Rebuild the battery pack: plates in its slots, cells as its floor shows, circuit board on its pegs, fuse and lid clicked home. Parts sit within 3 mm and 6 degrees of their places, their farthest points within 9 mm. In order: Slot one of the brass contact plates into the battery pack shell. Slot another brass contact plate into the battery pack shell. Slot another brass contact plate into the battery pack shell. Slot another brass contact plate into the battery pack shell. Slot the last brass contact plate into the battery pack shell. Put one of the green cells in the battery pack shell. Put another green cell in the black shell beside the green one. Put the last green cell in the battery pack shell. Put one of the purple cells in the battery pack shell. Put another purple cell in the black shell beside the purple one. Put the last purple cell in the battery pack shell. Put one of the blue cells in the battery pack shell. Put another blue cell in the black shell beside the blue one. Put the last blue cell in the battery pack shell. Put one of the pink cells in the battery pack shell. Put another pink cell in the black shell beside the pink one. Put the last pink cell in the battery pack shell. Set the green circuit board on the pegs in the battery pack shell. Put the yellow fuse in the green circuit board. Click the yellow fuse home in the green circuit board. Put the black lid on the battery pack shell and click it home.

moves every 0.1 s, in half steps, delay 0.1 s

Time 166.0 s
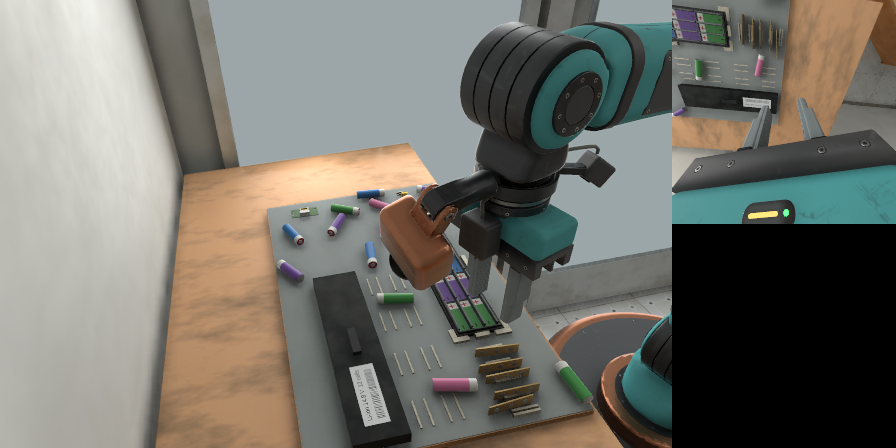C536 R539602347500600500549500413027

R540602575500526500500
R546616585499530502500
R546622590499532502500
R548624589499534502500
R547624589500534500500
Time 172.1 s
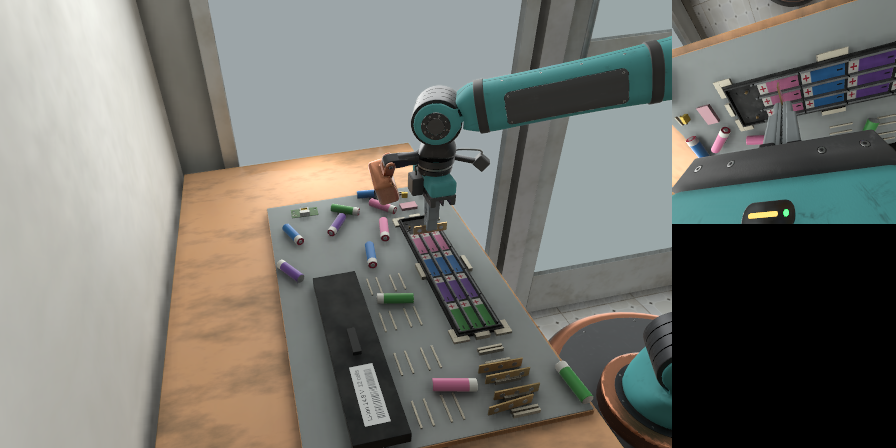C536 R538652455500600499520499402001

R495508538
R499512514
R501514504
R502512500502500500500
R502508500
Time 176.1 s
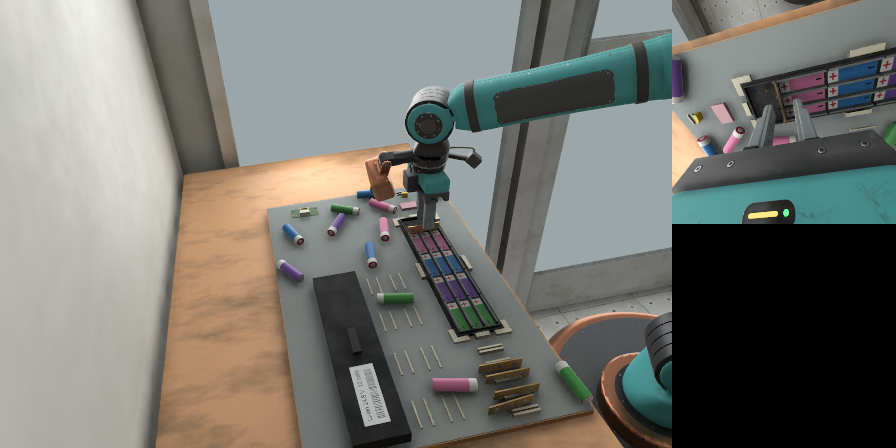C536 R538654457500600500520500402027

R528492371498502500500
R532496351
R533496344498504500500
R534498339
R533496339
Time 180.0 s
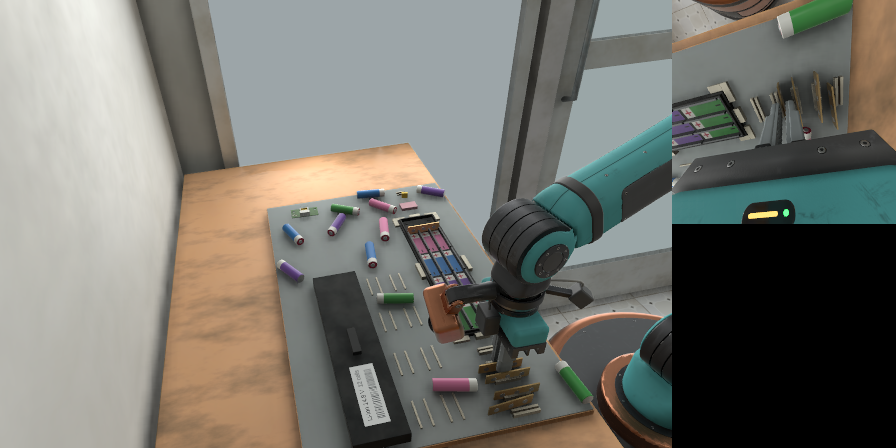C536 R555660372500600500518500402001

hold
hold
R502494500
R502488500
R502478500
R502468500
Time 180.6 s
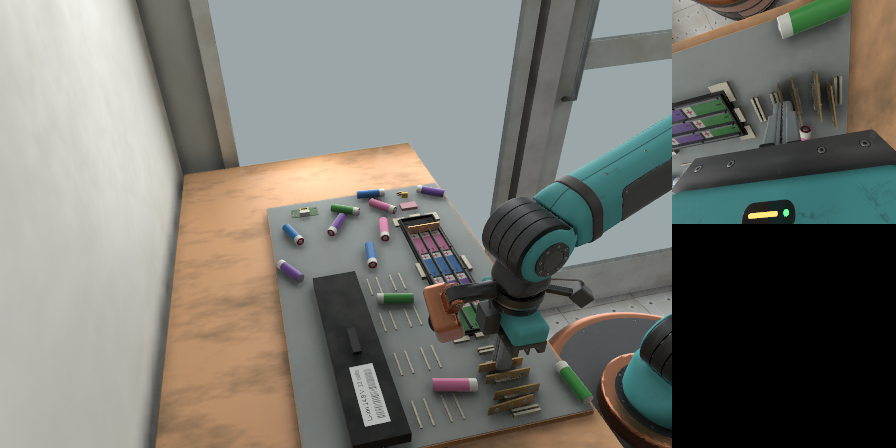C536 R555658372500600500518500402001

R501464508
R496466522
R491476551
R485486587
R479494620
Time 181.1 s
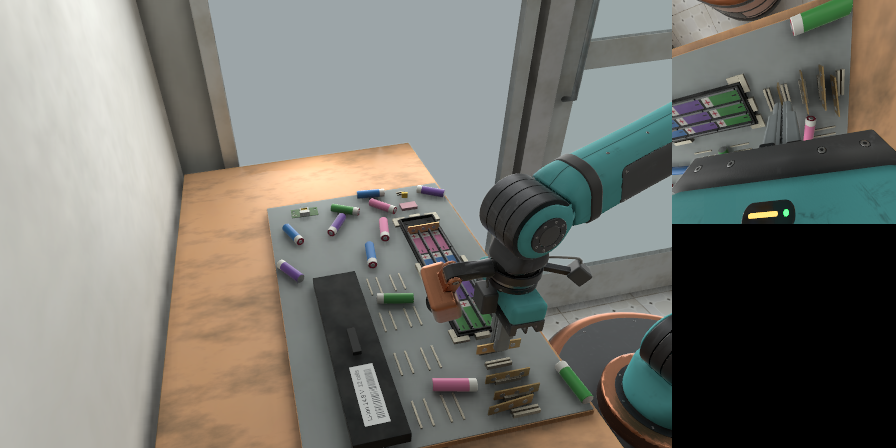C536 R553652380500600500518500402001

R475498642500498500500
R473498654
R471498659
R472498662502498500500
R472500662
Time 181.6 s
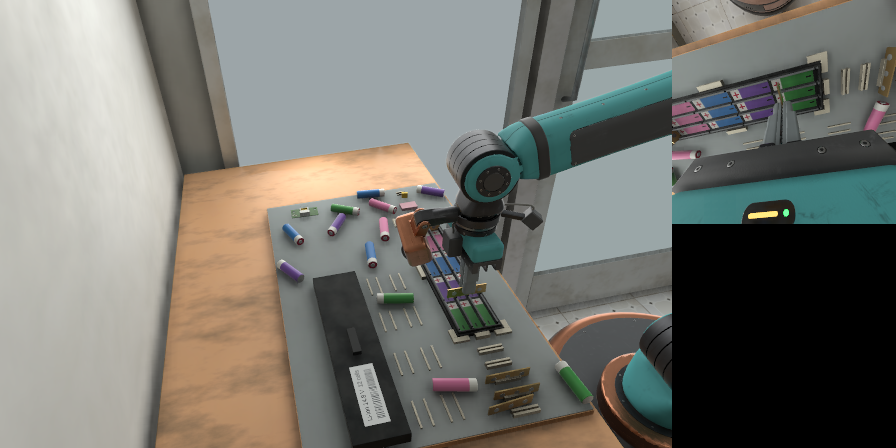C536 R547652413500600499519499402001

R473500654
R475498640
R480500612
R489502577502498500500
R496508542
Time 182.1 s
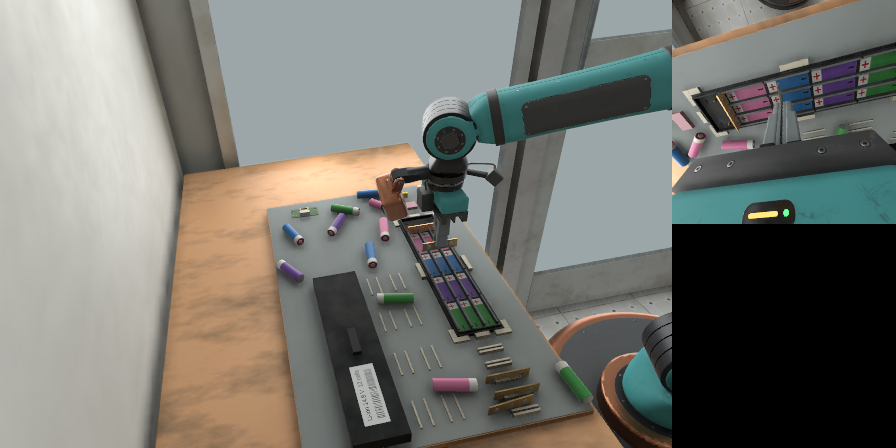C536 R542653441500600499519499402001

R499512518
R501514506
R502512500502500500500
R502508498
hold
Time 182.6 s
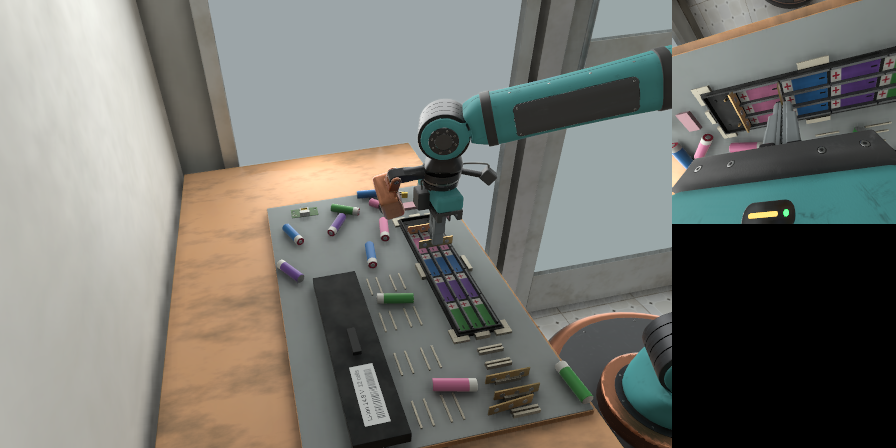C536 R541656443500600500520500402001

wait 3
R504498501
R504500501
R504504501
R502508498
R502510498
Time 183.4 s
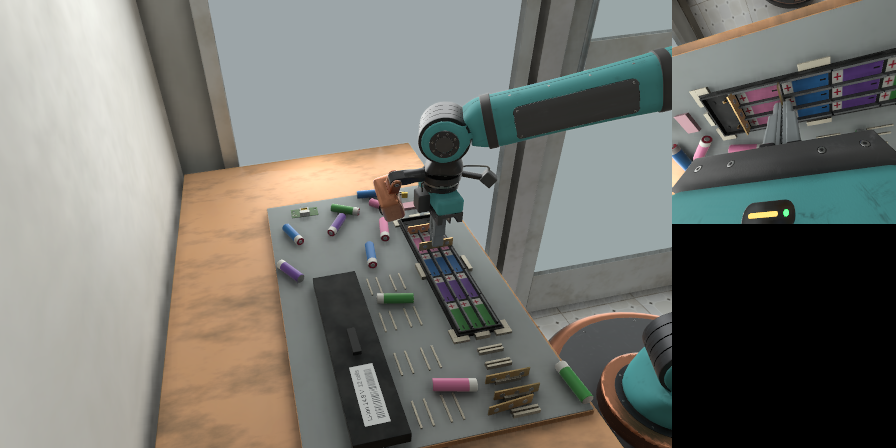C536 R541657443500600500520500402001

R502510498
R504514501
R504514501
R502514500
R502514498
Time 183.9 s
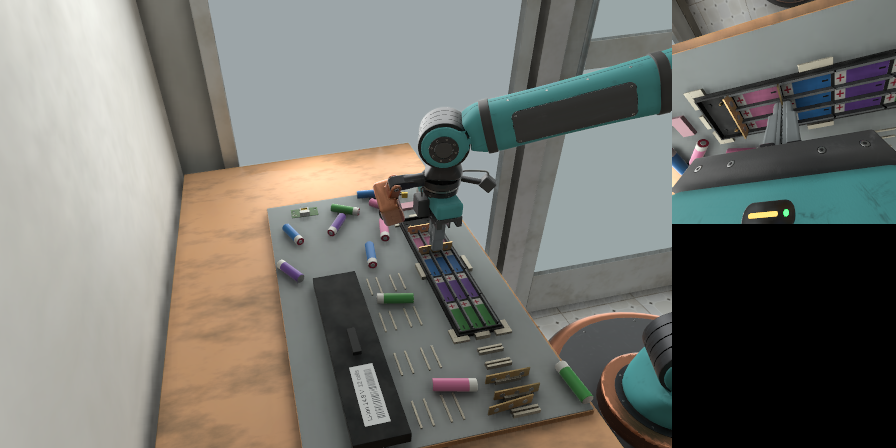C536 R541659443500600500520500402001

R502518498
R502522498
R502498500
hold
hold
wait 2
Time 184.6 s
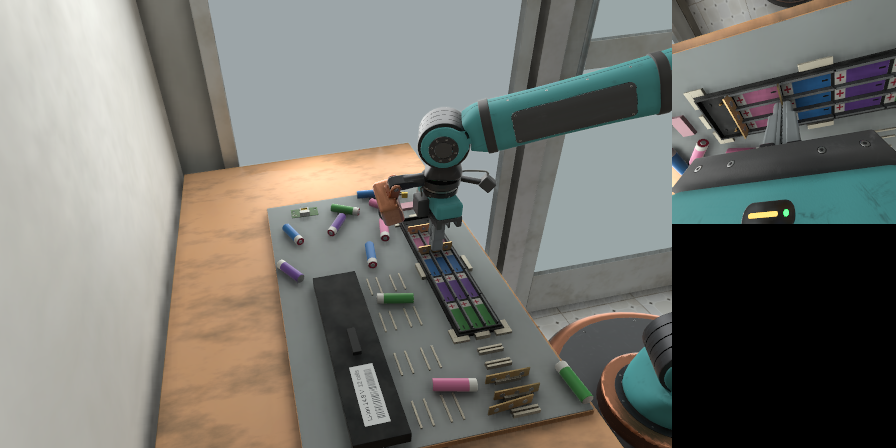C536 R541659443500600500520500402001

hold
R504498499500500500526
hold
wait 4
R502492500
R502484500
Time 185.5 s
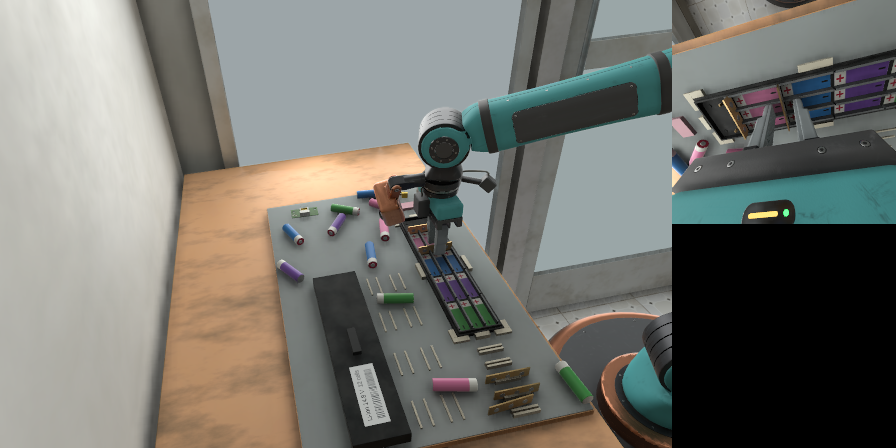C536 R541659443500600500520500402027

R503474496
R504470489
R509474465
R515482436
R523490396
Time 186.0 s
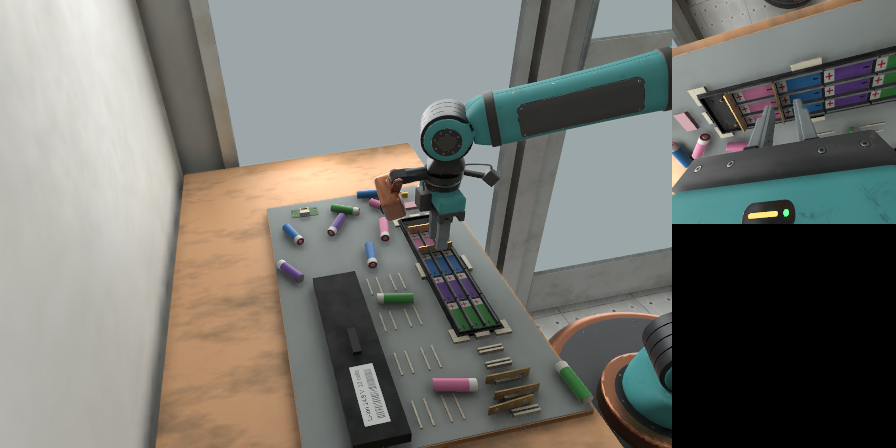C536 R542654438500600500520500402027

R528494369
R534496350
R536496342
R537498338
R535498338
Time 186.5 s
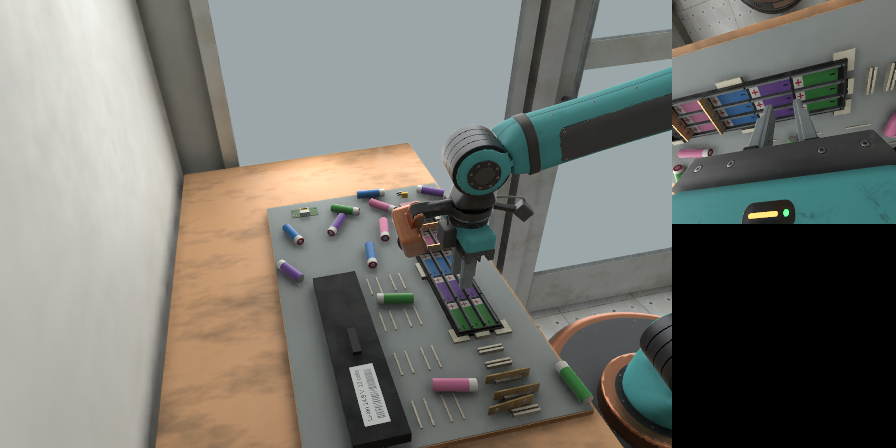C536 R549654406500600501520501402027

R534498340
R534498344
R531498359
R526500383498498500500
R518502420
